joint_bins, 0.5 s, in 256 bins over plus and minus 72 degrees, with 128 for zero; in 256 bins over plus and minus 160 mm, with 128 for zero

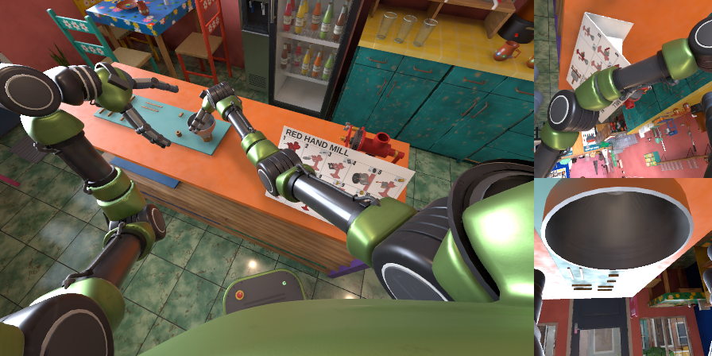R joints -20 49 49 -4 -44 -123, 813 109 153, 23 60 -77, -93 36 0, 126, tips 0 -75 146, 12 74 147, -12 74 146. L joints 11 36 128 52 -104 -157, 539 134 416, 6 -63 -78, 91 -28 29, 126, tips 0 75 145, 12 -74 147, -12 -74 146. Torso joints 653. Base. Camera 101 -14 782, 49 -12 -87, -23 -97 0

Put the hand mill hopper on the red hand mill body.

128 127 129 128 128 127 255 128 128 128 128 128 128 128 128 128 128 128 128 128 128 128 255 128 128 128 128 128 128 128 128 128 128 128 128 128
